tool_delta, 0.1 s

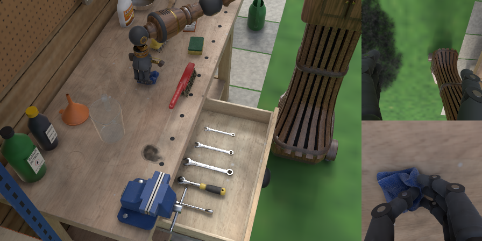R -204 1155 1153, 0 100 -1, -30 -1 -95, 5, tips 0 -14 145, 23 2 146, 0 9 148, -23 2 146. L 861 896 854, 0 100 0, -95 0 32, 126, tips 0 76 145, 23 -74 147, 0 -74 147, -23 -74 147. Camera 1350, -4 78 62, 100 5 0

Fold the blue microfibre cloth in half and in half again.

R497498502500500505495t500507496i500500500m500493498r500497499 L501500500500500500500
